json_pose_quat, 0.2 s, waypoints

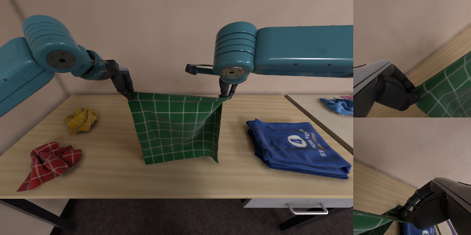R 548 -164 1114, 20 -12 -97, 82 -52 23, 0, tips 20 41 123, 23 58 126, 4 51 122. L 549 153 1114, 11 -19 -98, -99 8 -13, 0, tips 15 -45 122, 17 -54 125, 4 -49 123. Base. Head 0 40. Camera 165 0 1342, 77 0 -64, 0 -100 0
{"right": {"position": [0.548, -0.164, 1.114], "rotation": [0.101, 0.869, 0.481, 0.059], "gripper": 0.000, "thumb": [0.020, 0.041, 0.123], "index": [0.023, 0.058, 0.126], "middle": [0.004, 0.051, 0.122]}, "left": {"position": [0.549, 0.153, 1.114], "rotation": [0.022, 0.670, -0.734, 0.109], "gripper": 0.000, "thumb": [0.015, -0.045, 0.122], "index": [0.017, -0.054, 0.125], "middle": [0.004, -0.049, 0.123]}, "base": [0.000, 0.000, 0.000], "head": [-0.001, 0.698]}

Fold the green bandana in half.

{"right": {"position": [0.568, -0.168, 1.097], "rotation": [0.095, 0.870, 0.481, 0.051], "thumb": [0.019, 0.063, 0.113], "index": [0.020, 0.038, 0.117], "middle": [0.004, 0.047, 0.121]}, "left": {"position": [0.570, 0.157, 1.097], "rotation": [0.021, 0.674, -0.731, 0.104], "thumb": [0.019, -0.066, 0.112], "index": [0.020, -0.036, 0.117], "middle": [0.005, -0.045, 0.121]}}
